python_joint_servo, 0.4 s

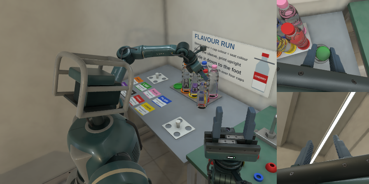R joints 64 73 -49 130 -85 -72 10, 332 -297 504, 1 1 100, 91 -42 0, 50. L joints 134 46 -125 85 -75 61 24, 605 285 241, 56 -8 -82, -17 -99 -1, 30. Torso joints 244. Base. Camera 91 -574 788, 14 84 -53, 96 -24 -13
right.servo_j([1.122, 1.280, -0.852, 2.267, -1.485, -1.258, 0.180])
right.gripper.move(0.050)
left.servo_j([2.345, 0.796, -2.183, 1.480, -1.305, 1.058, 0.419])
left.gripper.move(0.030)
torso.move(0.244)
base.move(0.000, 0.000, 0.000)

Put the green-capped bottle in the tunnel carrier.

right.servo_j([1.122, 1.281, -0.852, 2.268, -1.484, -1.260, 0.179])
left.servo_j([2.411, 1.044, -2.156, 1.584, -1.393, 1.170, 0.357])
left.gripper.move(0.001)
